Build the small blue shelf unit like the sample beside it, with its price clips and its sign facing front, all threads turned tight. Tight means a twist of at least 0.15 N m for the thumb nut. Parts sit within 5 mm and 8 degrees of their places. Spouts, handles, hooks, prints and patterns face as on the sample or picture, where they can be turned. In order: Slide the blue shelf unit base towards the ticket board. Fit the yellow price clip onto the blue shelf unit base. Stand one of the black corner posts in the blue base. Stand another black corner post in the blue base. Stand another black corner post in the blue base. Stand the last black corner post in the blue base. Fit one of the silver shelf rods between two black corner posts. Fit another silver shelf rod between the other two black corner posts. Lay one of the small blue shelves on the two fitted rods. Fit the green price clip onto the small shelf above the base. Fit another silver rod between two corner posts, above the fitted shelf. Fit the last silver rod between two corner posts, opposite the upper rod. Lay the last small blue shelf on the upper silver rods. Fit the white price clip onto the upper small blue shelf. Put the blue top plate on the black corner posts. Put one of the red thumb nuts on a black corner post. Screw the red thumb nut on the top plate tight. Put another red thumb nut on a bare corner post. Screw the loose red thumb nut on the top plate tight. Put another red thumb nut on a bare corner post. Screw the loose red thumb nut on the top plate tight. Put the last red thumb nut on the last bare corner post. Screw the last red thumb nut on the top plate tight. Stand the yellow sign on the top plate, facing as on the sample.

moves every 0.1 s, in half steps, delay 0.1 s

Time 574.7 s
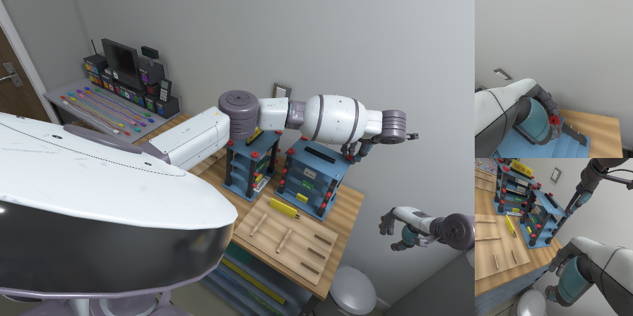C542 R635674356500600500497500600031t522532653i533584654m509583654e623594220 L621656432500600500503500400019t522461653i534423655m509421655e510601410

L498502500497600497500e404504565
L498500500497600497500
L498500501497596497500
L500500502497588497500e441508531
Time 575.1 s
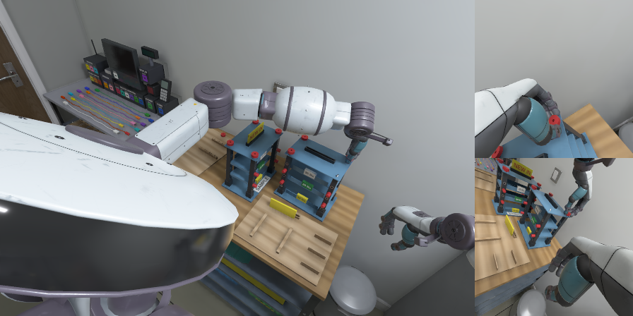C542 R635674356500600500497500600031t522532653i533584654m509583654e623594220 L621655432499600500436500424018t522461653i534423654m509421655e491601423

L501500502497582497500
L501500502496578499500e474514512
L501500502496574499500
L501500502496570499500
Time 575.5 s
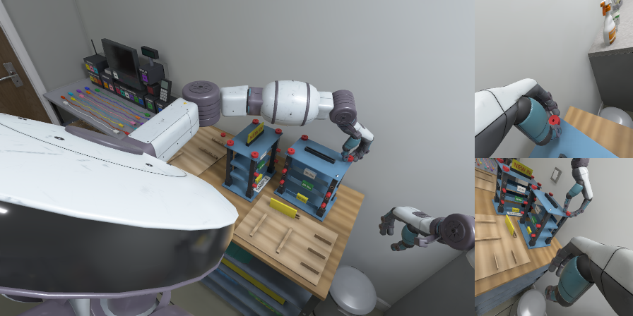C542 R635674356500600500497500600031t522532653i533584654m509583654e623595220 L621655432500600500403500474019t522462653i534424654m509422654e482603428

L501500502496570499500
L502500500498570500500
L502500500498572500500
L502500500498576500500
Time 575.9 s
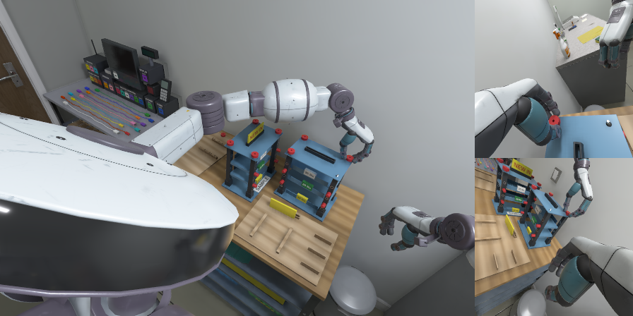C542 R635674356500600500497500600031t522532653i533584654m509583654e623595220 L621655432500600500403500525019t522462653i534424654m509422654e485610426

L502500499500572500500
L502500499500544502500e556508464
L500500498500516502500
Lt501486496i499504499m499507497
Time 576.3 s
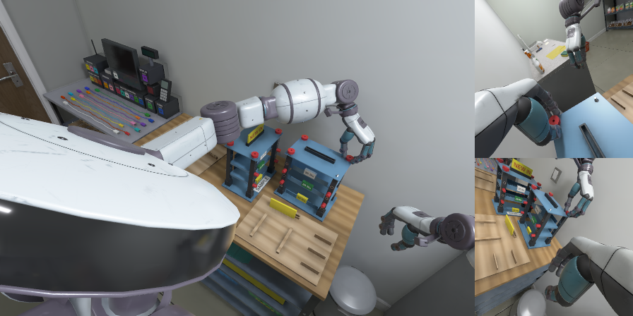C542 R635674356500600500497500600031t522532653i533584654m509583654e623595220 L621656433501600499421501562019t522462653i534424654m509422654e497614419

hold
Lt500490498i500503500m500505498
L502498499t500497500i500501500m500501500
L502496499t500501500i500500499m501500500
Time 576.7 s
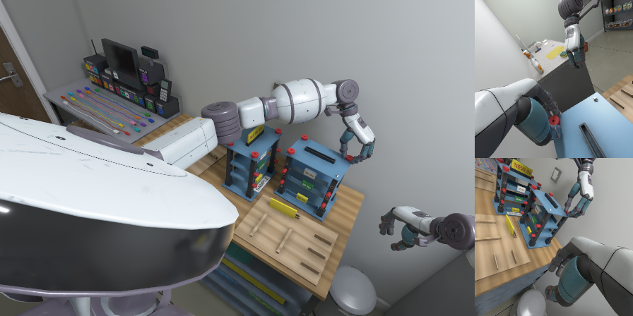C542 R635674356500600500497500600031t522532653i533584654m509583654e623595220 L621655433501600499421501562019t522462653i534424654m509422654e498614419

Lm500499500
L500496500t500500499i500499500m500499500
L500494500t500500499i500498501m500498500
L500494500500494500500t500502500i500496501m500496500
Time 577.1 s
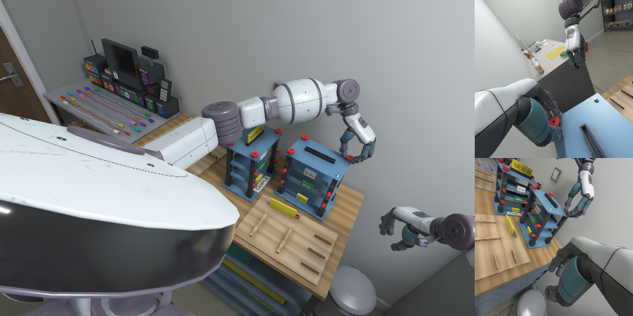C542 R635674356500600500497500600031t522532653i533584654m509583654e623595220 L621655432500600499421501562023t521465653i534423654m509421655e498614419

L500498500500478500500t500505500i500494500m500494500
L498502500500458500500t500505500i500494500
L498502501500440500500t500503500
L498500500500430500500e441486533
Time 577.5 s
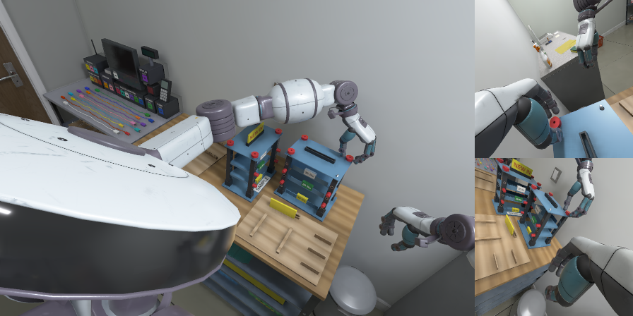C542 R635674356500600500497500600031t522532653i533584654m509583654e623595220 L621654432500600499410500543033t521469653i534417654m509415655e493615422

L500498500500428500500i500499500
L500498498500428498500
L501502496500426498500e476486513
L500500498502424499500
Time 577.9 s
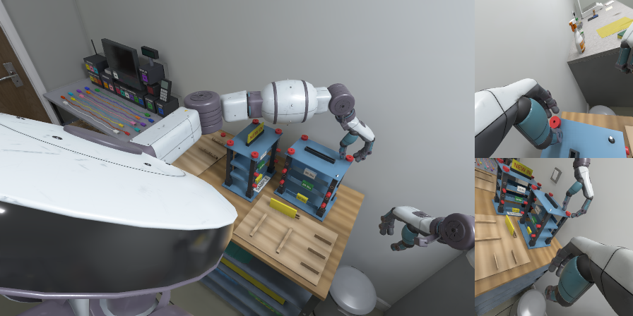C542 R635674356500600500497500600031t522532653i533584654m509583654e623594220 L621654432500600499400500491034t521470653i534415654m509415655e483611427

L502500499502424500500
L502500500502420500500
L502500499502412500500e542478479
L502500499502406500500
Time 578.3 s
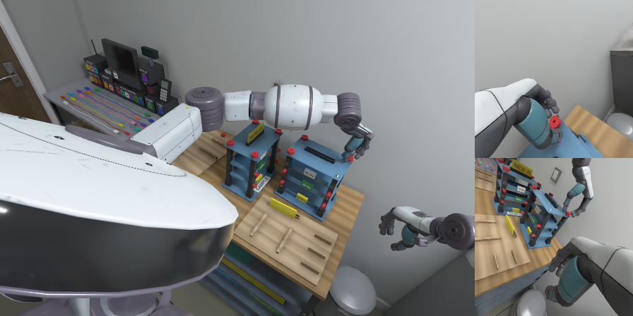C542 R635674356500600500497500600031t522532653i533584654m509583654e623595220 L621654432501600498422499438034t521470653i534415654m509415655e484607427

L502500499503402503500
L502500500503400503500e587486447
L502500499503400503500
L502500500501400502500
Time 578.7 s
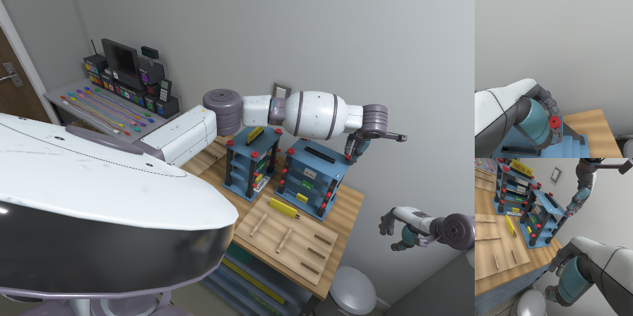C542 R635674356500600500497500600031t522532653i533584654m509583654e623595220 L621654432502600498483499402034t521470653i534415654m509415655e498605419

L502500499501402502500e603498412
L500500498503408505500
L500498498503420505500
L499506498501428504500e581496404
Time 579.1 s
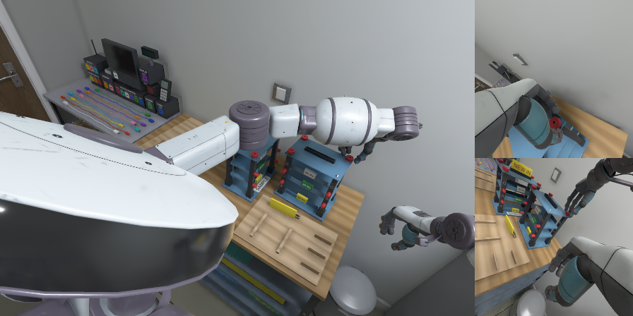C542 R635674356500600500497500600031t522532653i533584654m509583654e623594220 L622654432502600499550498413034t521470653i534415654m509415655e518604402

L499502498501446502500
L500496498501472502500
L498498500
hold
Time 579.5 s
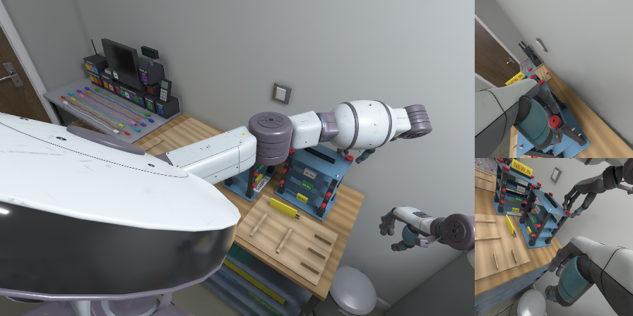C542 R635674356500600500497500600031t522532653i533584654m509583654e623594220 L622655432501600500574499433034t521470653i534415654m509415655e531603387

hold
hold
hold
hold
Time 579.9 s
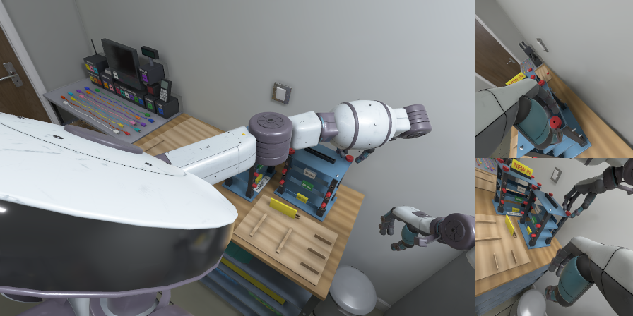C542 R635674356500600500497500600031t522532653i533584654m509583654e623594220 L622655432500600500574500433034t521470653i534415654m509415655e531603386

hold
hold
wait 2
L500504500t500497500i500502500m500504499
L498506500t500495500i500504500m500506499e497494505
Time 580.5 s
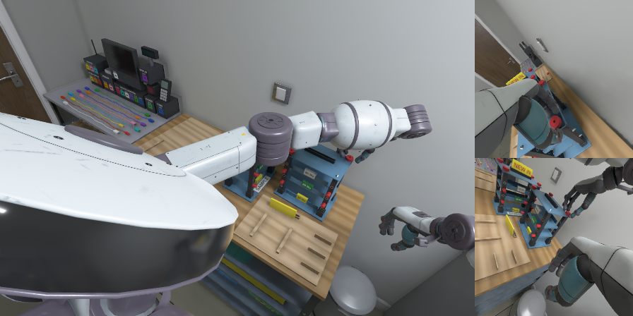C542 R635674356500600500497500600031t522532653i533584654m509583654e623594220 L622655432500600500574500433034t521470653i534415654m509415655e531603386

L498506501m500505500e494492507
L498502501t500496500i500504500m500504500e497492505
Lt500497500i500504500m500504500e498496501
Lt500497500i500504500m500505500
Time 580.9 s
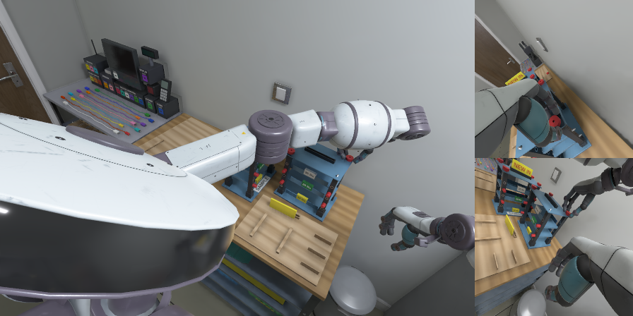C542 R635674356500600500497500600031t522532653i533584654m509583654e623595220 L621656432500600500574500433025t521465653i534419654m509420654e530602387

Lt500502500i500504500m500499500
L500502500500504500500i500504500m500499500
L500500500500520500500t500499500i500499500m500501499
L500500502500542500500t501490498i499503499m500506498
